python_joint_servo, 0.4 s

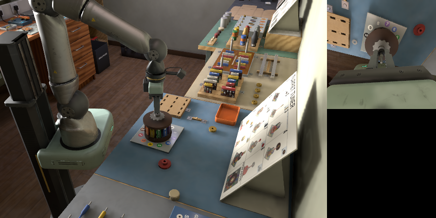R joints 3 -7 -2 127 0 60 -7, 363 -28 132, 0 1 -100, 4 -100 -1, 17. Torso joints 371. Base. Camera 433 -862 703, -5 82 -57, 100 5 -1
arm.servo_j([0.044, -0.117, -0.043, 2.211, 0.001, 1.047, -0.123])
arm.gripper.move(0.017)
torso.move(0.371)
base.move(0.000, 0.000, 0.000)

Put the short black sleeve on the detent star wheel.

arm.servo_j([0.044, -0.108, -0.043, 2.226, 0.001, 1.021, -0.124])
arm.gripper.move(0.012)
